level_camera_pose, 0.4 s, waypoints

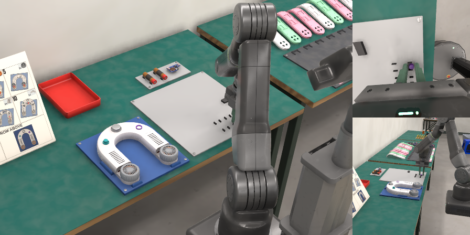R 280 1242 1550, 0 100 0, 63 0 -78, 19. Base. Camera 1259, 4 62 78, 100 -6 0
R570811638500600500563500422019 B500500500

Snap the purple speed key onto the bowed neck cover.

R570811638500600500563500422009
